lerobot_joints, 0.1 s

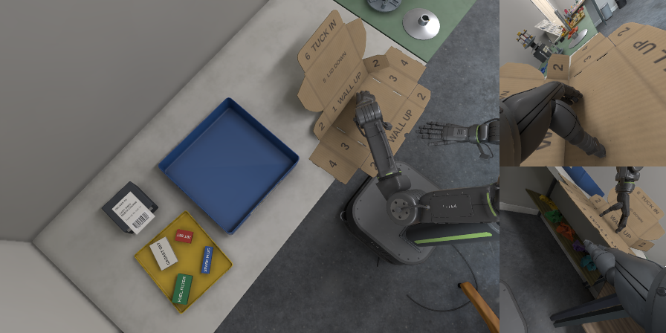R joints -48 12 -27 117 -24 -28 16, 186 -63 795, 10 4 -99, 91 39 11, 25, tips 47 87 63, 23 120 82, 4 129 86, -15 122 82, -34 103 71. L joints 21 21 -41 87 53 -58 -39, 467 45 853, 3 -3 -100, -36 93 -4, 81, tips 13 11 103, 18 -89 104, 4 -89 106, -10 -90 102, -23 -87 86. Torso joints 850. Base. Camera 438 704 1986, 17 -20 -96, -76 -65 1
{"right_j1.pos": -47.5, "right_j2.pos": 12.2, "right_j3.pos": -26.6, "right_j4.pos": 117.2, "right_j5.pos": -23.9, "right_j6.pos": -27.8, "right_j7.pos": 16.0, "right_grip.pos": 31, "right_thumb_x.pos": 46.7, "right_thumb_y.pos": 87.1, "right_thumb_z.pos": 62.8, "right_index_x.pos": 22.8, "right_index_y.pos": 120.4, "right_index_z.pos": 81.7, "right_middle_x.pos": 3.9, "right_middle_y.pos": 128.6, "right_middle_z.pos": 85.8, "right_ring_x.pos": -14.9, "right_ring_y.pos": 121.9, "right_ring_z.pos": 81.8, "right_little_x.pos": -34.0, "right_little_y.pos": 103.4, "right_little_z.pos": 71.3, "left_j1.pos": 21.2, "left_j2.pos": 21.4, "left_j3.pos": -40.5, "left_j4.pos": 87.4, "left_j5.pos": 52.7, "left_j6.pos": -58.3, "left_j7.pos": -39.3, "left_grip.pos": 100, "left_thumb_x.pos": 12.9, "left_thumb_y.pos": 11.5, "left_thumb_z.pos": 102.6, "left_index_x.pos": 18.2, "left_index_y.pos": -89.1, "left_index_z.pos": 104.1, "left_middle_x.pos": 3.6, "left_middle_y.pos": -89.4, "left_middle_z.pos": 105.6, "left_ring_x.pos": -10.1, "left_ring_y.pos": -90.2, "left_ring_z.pos": 101.8, "left_little_x.pos": -23.1, "left_little_y.pos": -86.8, "left_little_z.pos": 86.3, "t1.pos": 850.0, "forward.pos": 0.0, "left.pos": 0.0, "turn_left.pos": 0.0}

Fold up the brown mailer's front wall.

{"right_j1.pos": -47.3, "right_j2.pos": 12.4, "right_j3.pos": -26.7, "right_j4.pos": 117.5, "right_j5.pos": -23.5, "right_j6.pos": -28.2, "right_j7.pos": 15.9, "right_grip.pos": 31, "right_thumb_x.pos": 47.1, "right_thumb_y.pos": 87.0, "right_thumb_z.pos": 62.8, "right_index_x.pos": 22.8, "right_index_y.pos": 120.4, "right_index_z.pos": 81.6, "right_middle_x.pos": 3.9, "right_middle_y.pos": 128.6, "right_middle_z.pos": 85.8, "right_ring_x.pos": -15.2, "right_ring_y.pos": 121.2, "right_ring_z.pos": 81.7, "right_little_x.pos": -34.0, "right_little_y.pos": 103.4, "right_little_z.pos": 71.3, "left_j1.pos": 21.4, "left_j2.pos": 20.8, "left_j3.pos": -41.0, "left_j4.pos": 85.6, "left_j5.pos": 52.5, "left_j6.pos": -58.0, "left_j7.pos": -39.9, "left_grip.pos": 100, "left_thumb_x.pos": 12.0, "left_thumb_y.pos": 6.6, "left_thumb_z.pos": 103.8, "left_index_x.pos": 18.3, "left_index_y.pos": -89.2, "left_index_z.pos": 104.1, "left_middle_x.pos": 2.6, "left_middle_y.pos": -92.2, "left_middle_z.pos": 105.6, "left_ring_x.pos": -10.1, "left_ring_y.pos": -90.2, "left_ring_z.pos": 101.8, "left_little_x.pos": -23.4, "left_little_y.pos": -87.7, "left_little_z.pos": 85.3, "t1.pos": 849.2, "forward.pos": 0.0, "left.pos": 0.0, "turn_left.pos": 0.0}
